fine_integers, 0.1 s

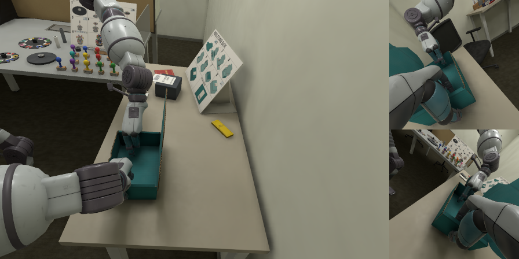R 731 -294 791, 11 4 -99, -5 100 4, 0, tips 21 43 151, 26 67 152, 9 57 76. L 716 -87 772, 1 -3 -100, -9 100 -3, 30, tips 20 -25 153, 21 -95 154, 9 -55 82. Base. Camera 872 -648 1384, 9 74 -67, 99 -2 11
73129,-29402,79092,-681,30299,578,0,2126,4333,15150,2589,6656,15156,912,5666,7597,71644,-8713,77158,-1448,31260,-519,2993,2040,-2461,15322,2133,-9500,15418,864,-5488,8207,0,0,0

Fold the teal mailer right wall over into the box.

73220,-29091,76484,-811,30434,614,3,2400,6393,14431,2802,5259,14572,909,5582,7825,71603,-8445,75278,-1410,31362,-49,1537,2142,-2859,15223,2238,-8964,15421,864,-5488,8307,-3,9,3
